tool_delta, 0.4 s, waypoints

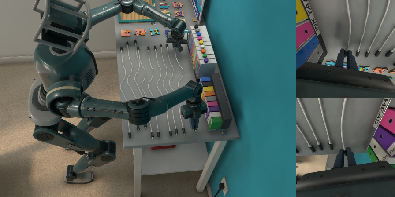R 256 1308 779, 12 94 -33, 94 0 33, 11. L 196 1308 1301, 3 94 34, -100 0 9, 11. Base. Camera 1348, 3 81 58, 100 -3 0

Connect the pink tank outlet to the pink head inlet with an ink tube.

R523497461481501447489 L515503461519500554489 B500500500
